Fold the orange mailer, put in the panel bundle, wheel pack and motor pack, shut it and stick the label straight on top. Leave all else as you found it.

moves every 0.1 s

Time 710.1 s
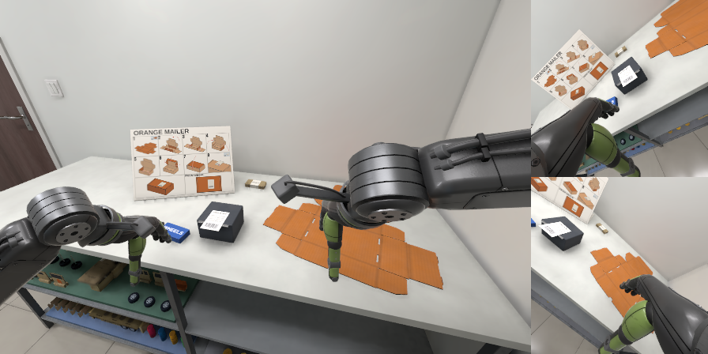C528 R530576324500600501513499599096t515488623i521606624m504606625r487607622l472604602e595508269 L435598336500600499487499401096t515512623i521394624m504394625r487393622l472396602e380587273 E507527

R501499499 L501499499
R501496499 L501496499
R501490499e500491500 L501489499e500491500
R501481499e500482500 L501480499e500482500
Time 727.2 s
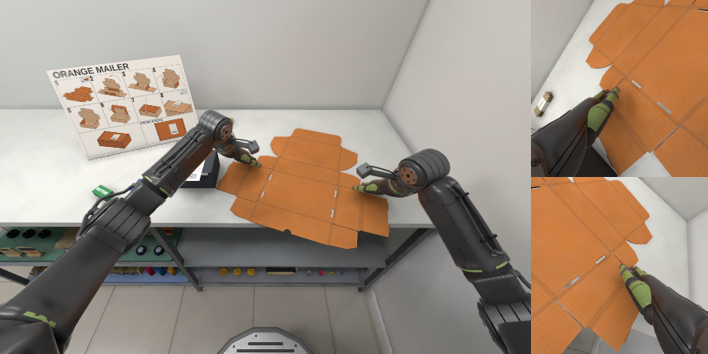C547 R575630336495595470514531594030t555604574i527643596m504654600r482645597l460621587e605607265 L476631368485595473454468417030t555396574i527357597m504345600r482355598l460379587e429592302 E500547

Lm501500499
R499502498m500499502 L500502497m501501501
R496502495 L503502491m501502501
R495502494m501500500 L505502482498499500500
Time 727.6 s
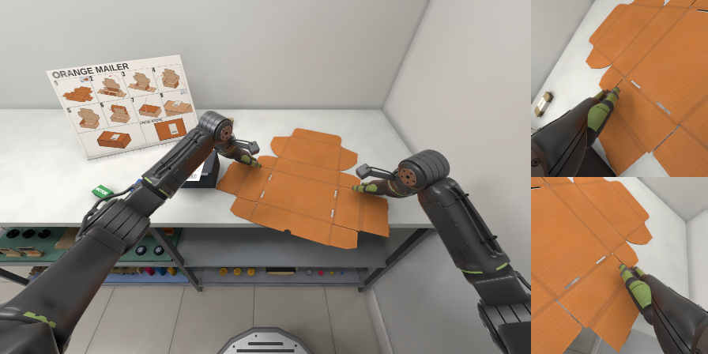C547 R575630335496595470514530594030t555604574i527643596m503655600r482645597l460621587e605607265 L477631367485595473455469416030t555396574i527357597m503345600r482355598l460379587e428593301 E500547

R500501494498496501500 L504502472498496500500m502502502
R505501495498492501500 L502502466498492501500m503501501
R507500496498490500500 L501501464498491501500m503503502
R507500496498490500500m503497504 L501501465498491500500m503502500
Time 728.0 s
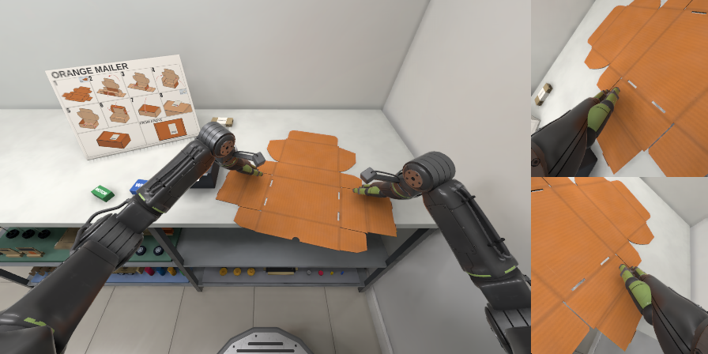C547 R576630333498595469506531595031t555604574i527643596m503657598r482645597l460621587e607606263 L479631354488595472463469412030t555396574i527357597m504345601r482355598l460378587e424599296 E500547

R507501497498491500500m503496505 L500502466498491500500m503503501
R506500497499491501500m503495505 L501501467498491500500m502502499e492509490
R506500496499490501500m503495506 L501500468498491501500m501503501
R505501495498490500500m503493507 L502500469498492500500m500503503
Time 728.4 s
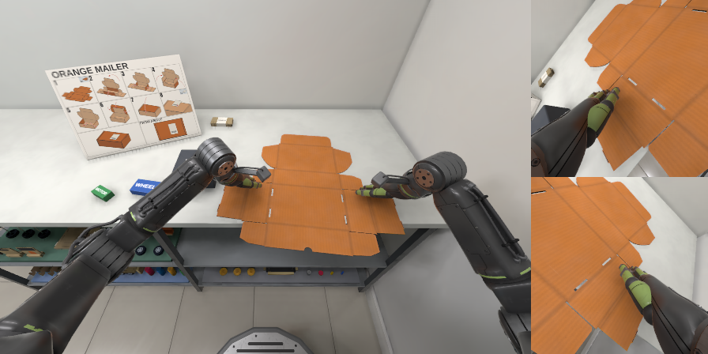C547 R580630333502595469493531595030t555604574i527643596m504656599r482645597l460621587e610604261 L480631340492595470475469408030t555396574i527357597m506345598r482355598l460378587e420604290 E500547

R504501495498491500500 L502500471498492500500r500499499
R503501495499492500500m503493508 L501500474499493500500m500503505
R501501496 L500500485r500501500
R499501497498498500500m503493507 L499500495m500504506r500500499
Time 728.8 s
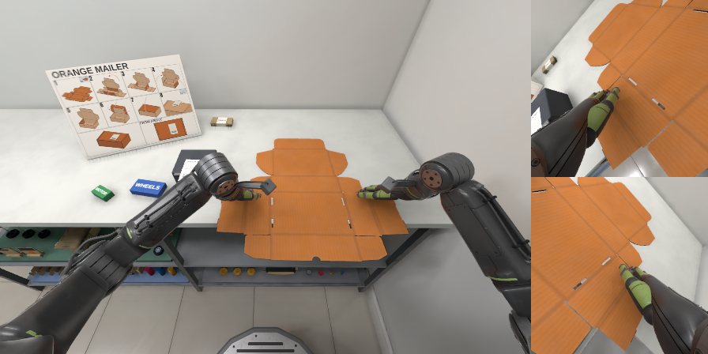C547 R582630332505595470484530594030t555604574i527643596m504655600r482645597l460622587e612603259 L481631331495595469484469406031t555396574i527357597m505345598r482354597l460378587e419608287 E500547

R499501498m503492508 Lr500501500
Lm499505506
R495501497498499500500 L497500498498499500500m499505506r500500501
R485502496m502492508 L492501497498495500500m499505506
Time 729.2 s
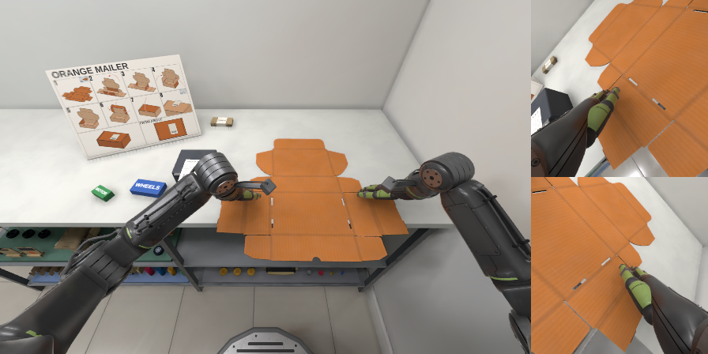C547 R582630332505595470484530594030t555604574i527643596m505654600r482645597l460622587e611603259 L481631331495595469484469406030t555396574i527357597m506345599r482355597l460378587e419608287 E500547

R476502496m503492508 L487502496499491500500m498505507l500498497
R473502496m505492508 L485502497499489500500m497504505
R473502496m507493508 L484502499498489500500m496505507e490496499
R473502497 L484502500498489501500m495506506e487492501
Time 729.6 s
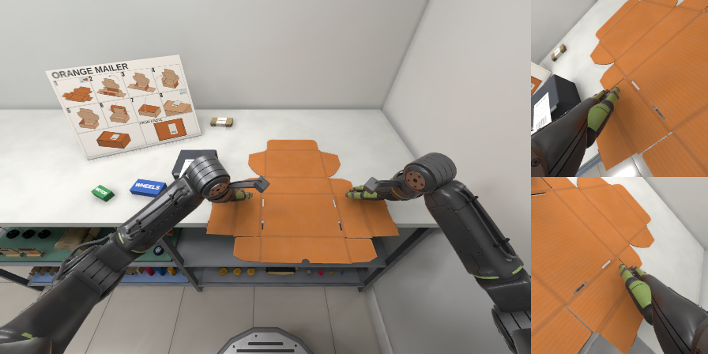C547 R573630332505596471485530594028t555604574i527643596m501651603r482645597l460622587e607606263 L476631330499595469495469405030t555396574i527357597m507345600r482355597l461378587e415608285 E500547

R476503497m508494507 L486502500498490501500m494505506e491495500
R485503497m509496505 L491502500498493500500m494504505
Rm509497503l500502497 Lm494506506
Rm510497504 Lm493507507
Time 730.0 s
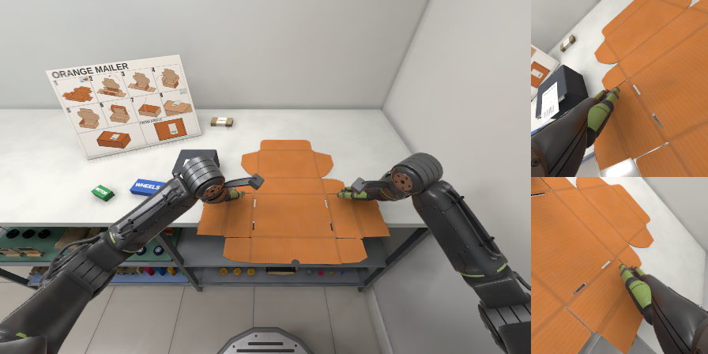C547 R567629332505596471485529594028t555604574i527643596m501651605r482645597l460622587e605607265 L473631330502595470505470405030t555396574i527357597m507345601r482355597l461378587e413606285 E500547

Rm510496504
Rm511496504 Lm493506506
R494503498m511500500
R489503498m510499500 L496502499
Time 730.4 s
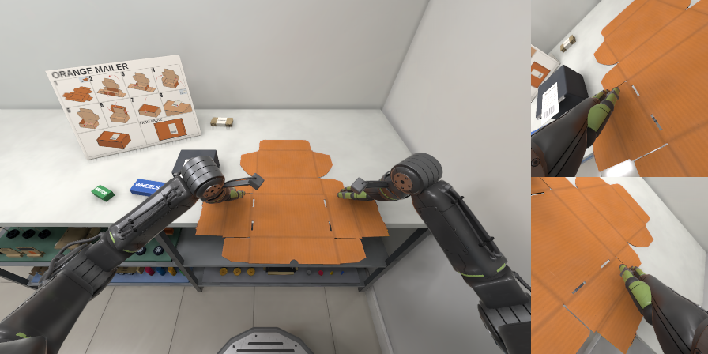C547 R567629332505596471485529594028t555604574i527643596m504652604r482645597l461622587e605607265 L473631330502595470505470405030t555396574i527357597m505346602r482355597l461378587e412606285 E500547

R486501500497497500500m509499500 L495498499
R492493503498496501500m508497503 L498484499497500500500e496485512
R499488507500495502500m508497503 L504475498499502500500e493475519
R505490510503493503500 L508482493503507499500m503500500e491480512
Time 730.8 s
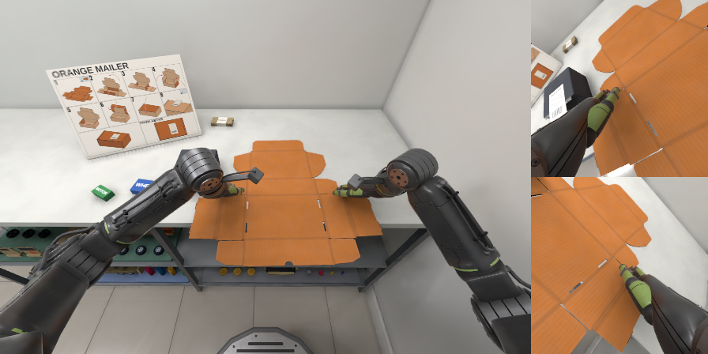C547 R564627333505596471481529594028t555604574i527643596m512651605r482645597l461622587e604607267 L473625329501595469504469405027t555396574i527357597m499352607r482355597l461378587e411601288 E500547

R508496511505492504500m495501498 L509495486505512499500m505496496e491493500
R510502511506492504500m492503497 L509501483506515499500m504495495
R510505512507491504500m493503497 L509504483507515499500m503497497
R510507514508491505500 L509506483507515499500
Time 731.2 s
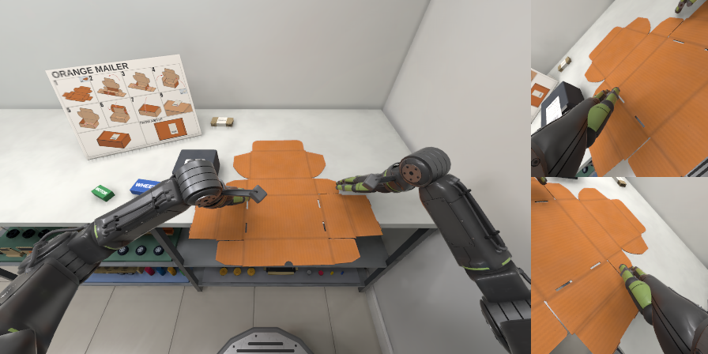C547 R567628338503598478470522593029t555604574i527643596m507653603r482645597l461622587e606606265 L476625324497597476487476404029t555396574i527357597m503347603r482355597l461378587e407600287 E500547

R510507514508491505500 L509507483507516499500
R510507513508491505500 L509506483507516499500
R509507513509490505500 L509506482507516499500
R509507513509491505500 L508506483507516499500
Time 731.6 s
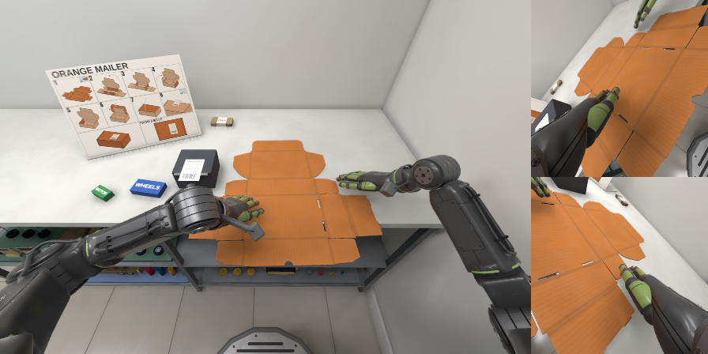C547 R572632346497600492453506588029t555604574i527643596m505653602r482645597l461622587e607607262 L481628317494599490460488409029t555396574i527357597m505347602r482355597l461378586e404602282 E500547

R510507514508491505500 L508506483507515499500e494508486
R510507514508491505500 L509506483507515499500
R510507513508491504500 L509507483507516499500
R510507513508491504500 L508507482507516499500
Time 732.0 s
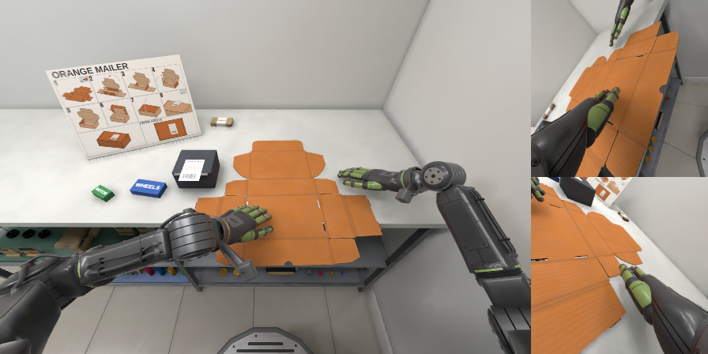C547 R577635353490599502441492581029t555604574i527643596m505653602r482645597l461622587e607607262 L485632310494600502439498420029t555396574i527357597m505347602r482355597l461378586e401604277 E500547

R509507514508491505500 L508506483507515499500
R509507514508491505500 L508506483507515499500
R510507514508490505500 L508507483508516498500l500499499
R510507514508490504500 L508507483508516499500l499498498
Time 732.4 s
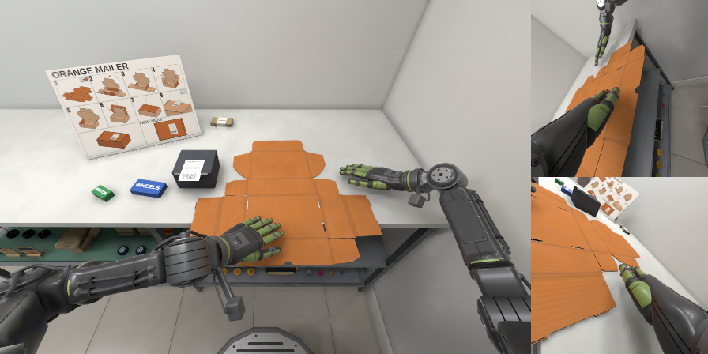C547 R581639360481597512431478570029t555604574i527643596m505653602r482645597l461622587e604608266 L489635303498599514422507437029t555396574i527357597m505347602r482355597l461378586e397605272 E500547

R509507513508491504500 L507507483507515499500
R509508513508492504500 L507508484506514499500l499498498
R507509512507493503500 L506510487505512499500
R506511511505494502500 L503515492503507499500
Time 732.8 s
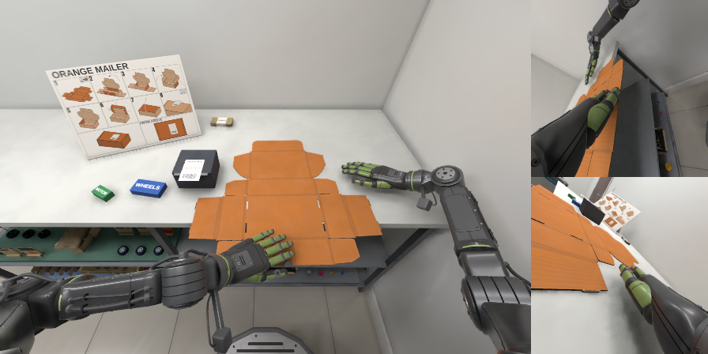C547 R584642365473595519426468559029t555604574i527643596m505653602r482645597l461622586e600606273 L493638298502597523412513454029t555396574i527357597m505347602r482355597l460376584e395605269 E500547

R503511508503496502500l499501499 L500517497501503500500l500501501
R501506504l499502498 L499516499
L499513501
Rl500502498 L500513501
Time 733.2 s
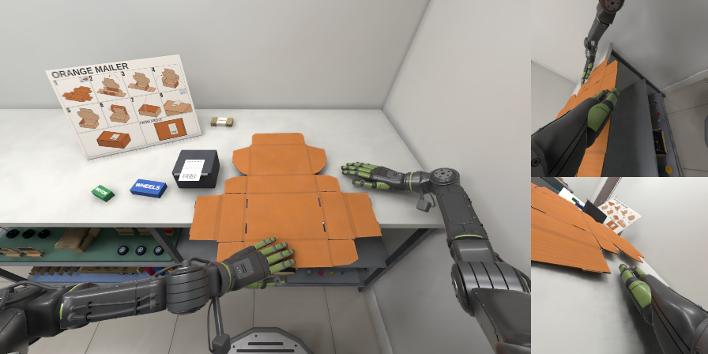C547 R585646368470593521424464554029t555604574i527643596m505653602r482645597l460623585e598604278 L493646297504597524410514459030t555396574i527357597m505346602r482355597l460377585e394606266 E500547

L500511501
hold
L499501500
Rl500499501
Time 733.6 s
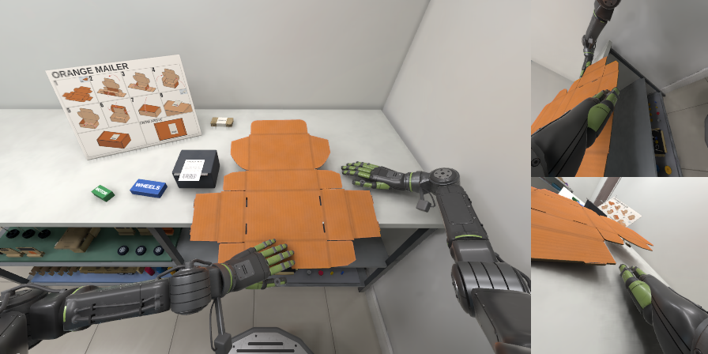C547 R585646368470593521424464554029t555604574i527643596m505653602r482645597l460624584e598604278 L493649297504597524410514459030t555396574i527357597m504346602r482355597l460377585e394607265 E500547

hold
Rl500499501
hold
Lm499501501
L499499499
hold
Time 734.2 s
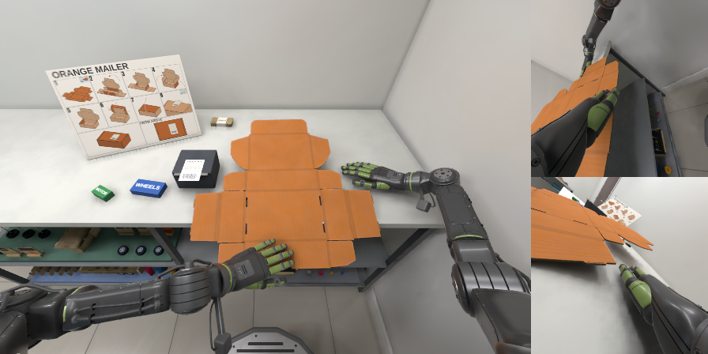C547 R586646368470593521424464554029t555604574i527643596m505653602r482645597l460623585e598604278 L493649297504597524410514459030t555396574i527357597m504346601r482355597l460377585e394607265 E500547

hold
R485498505500499499500
R471498510500498499500
R465498512
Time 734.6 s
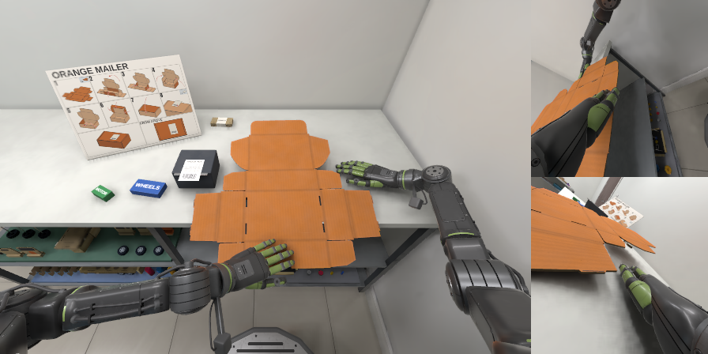C547 R581646370470593520423464553029t555604574i527643596m505653602r482645597l460623585e595605280 L493649297504597524410514459030t555396574i527357597m504346601r482355597l460377585e394607265 E500547

R465498512500498500500
R466498512 Lm500501502
R467498512501498500500
R466498513501498500500
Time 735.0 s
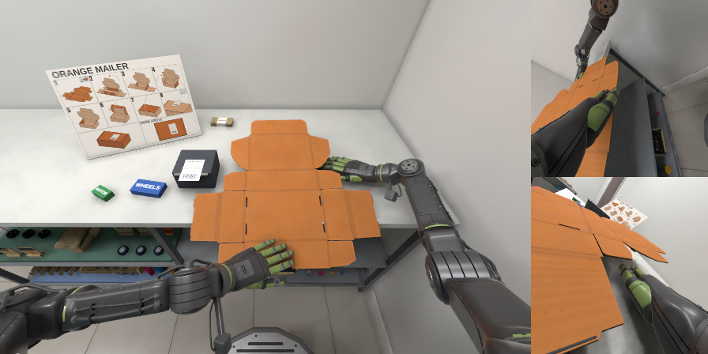C547 R567646376470593519422465551029t555604574i527643596m505653602r482645597l460623585e588606285 L493649297504597524410514459030t555396574i527357597m504346602r482355597l460377585e394607265 E500547

R468498511 L499497499m500503503
R480498506500499500500 L497486499500498500500m500504504
L496475499500496500500m500502502
R500499499 L497477503500494498500m499500499
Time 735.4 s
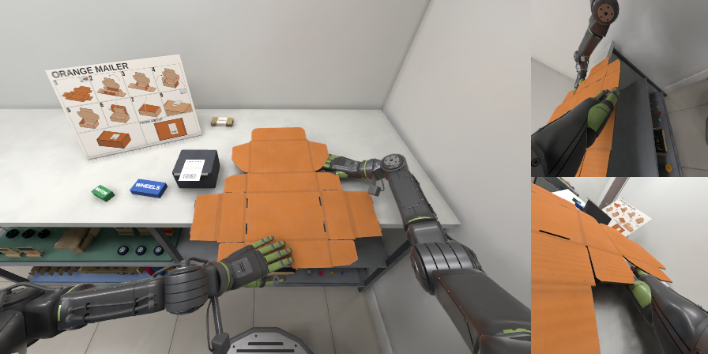C547 R556646380470594519420465549029t555604574i527643596m505653602r482645597l460623585e584605288 L492645297503597524411514457028t555396574i527357597m505349605r482355597l460377585e394606265 E500547

L498484508500491496500m500498497
L499493514500488495500m500498497e503504499
L501500519500486493500e506508497
Ri500500501 L502503521500485493500e508511494
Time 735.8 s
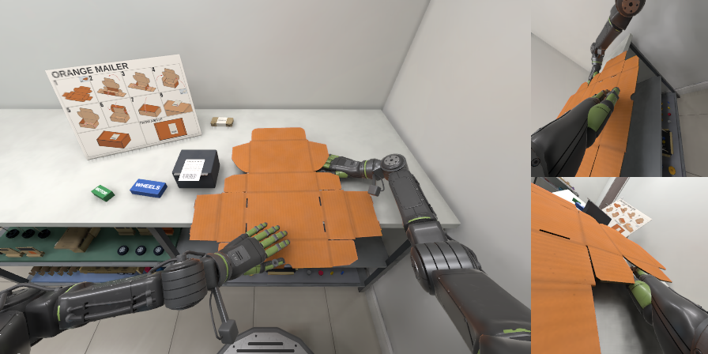C547 R556646380470593519421464549029t555604574i527643596m505653602r482645597l460623585e584605288 L492640303507597525421520442029t555396574i527357597m504347602r482355597l460377585e395607265 E500547

L502503521500484493500e510512493
L502502521500484492500e511513493
L501503521500485492500
L501503520500485493500
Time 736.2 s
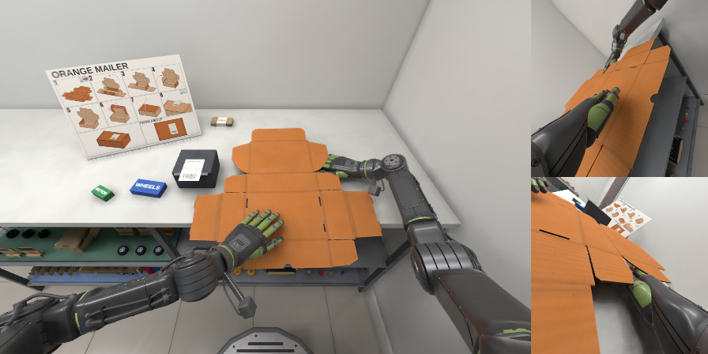C547 R556646380470593519421464549029t555604574i527643597m505653602r482645597l460623585e584605288 L493641313512596527440528425029t555396574i527357597m504347602r482355597l460377585e400613262 E500547

L502503519500485493500
L502507515500488495500
Ri500500499 L501511510501492497500
L500515505501496498500
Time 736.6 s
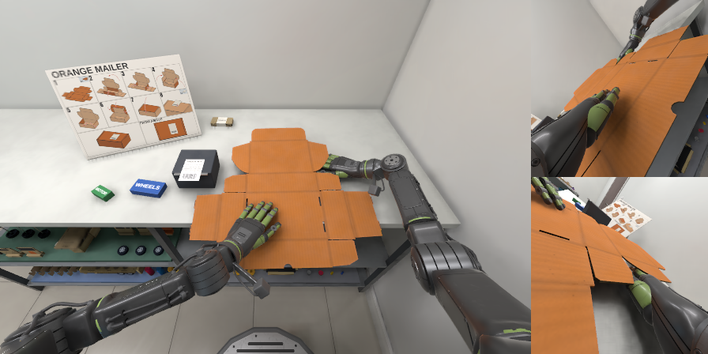C547 R556646380470593519421464549029t555604574i527643597m505653602r482645597l460623585e584605288 L494644320514595528456532416030t555396574i527357597m505347601r482355597l460377585e406618259 E500547

Rt499500500 L499518501m499501502r500499499
Ri500501500 L499514500m499501502r499499499
Ri500500501 Lm499501502
Ri500500499 Lm499504505
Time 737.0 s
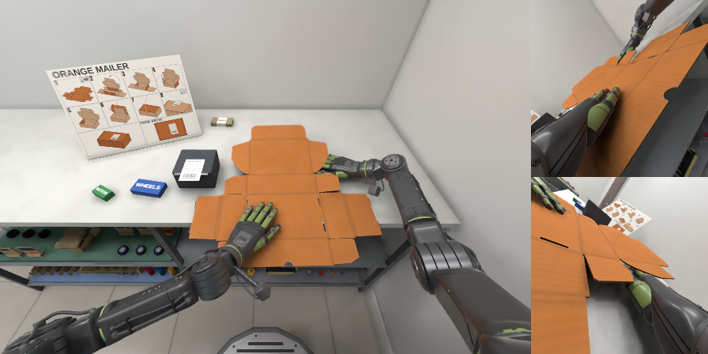C547 R556646380470593519420465549029t554604574i527643598m505653602r482645597l460623585e584605288 L494648321516593532459536416033t555396574i527354594m505343597r483352594l460377585e406620256 E500547

Rt502500501i500501499 Li500503504m498504506r499502502l501500500
L498505499m498505506
Ri500501499 Li500504505m498505506r499503502l501501501
R499497500501500501500t501500500 Lr499504504l500501501
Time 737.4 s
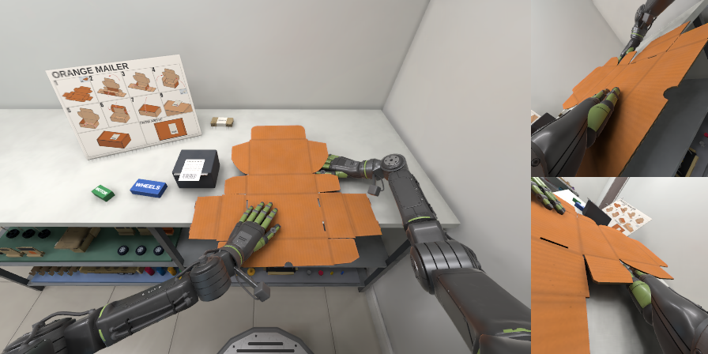C547 R556646380470593519421464549030t555604575i527644597m505653602r482645597l460623585e584605288 L494648321516593532458536417033t555396574i527354594m505343598r482352594l460377585e406620256 E500547

R497493500504500507500 Li500505505m499507508
R495488500507498512500 Li500505506m499507509r500505506
R492480501506494510500t501500500 Li500505506m499508509
R489471502504490505500t502500499i500503496 Lm498507508r500506507
